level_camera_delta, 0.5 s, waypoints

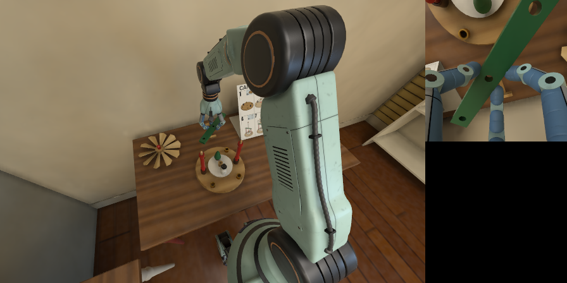R -5 543 477, 2 100 -9, -88 6 48, 29, tips 0 -29 146, 17 10 145, -15 10 145. Base. Camera 725, 0 82 58, 100 0 0

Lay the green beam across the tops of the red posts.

R523440410494567491485t500510497i500495499m501492498 B500500500
